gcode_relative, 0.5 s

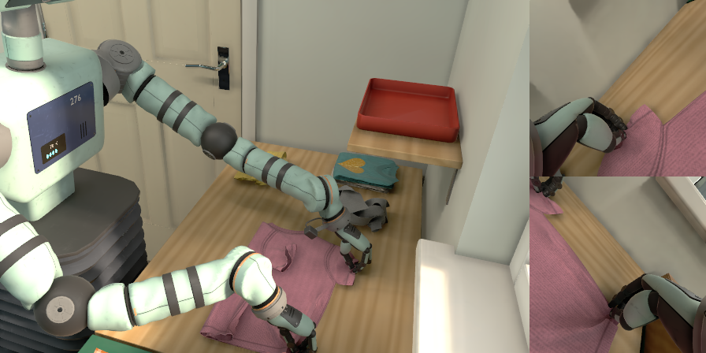R 633 -109 12, 0 0 -100, 100 0 0, 0, tips 10 38 101, 18 45 104, 3 47 104. L 702 151 12, 0 0 -100, -100 0 0, 0, tips 12 -39 101, 19 -47 104, 4 -46 103. Base. Camera 728 -653 723, -25 82 -52, 95 31 2

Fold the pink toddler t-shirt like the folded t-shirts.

T1 G91 G1 X-4.3 Y0.1 Z8.7 A0.0 B-2.7 C0.0 S0.0
T1 M100 (thumb) 0.3 1.0 -0.8
T1 M100 (index) -0.3 -1.0 -1.0
T2 G91 G1 X-6.3 Y0.3 Z12.9 A0.2 B-2.6 C0.0 S0.0
T2 M100 (index) 0.4 1.3 -1.0
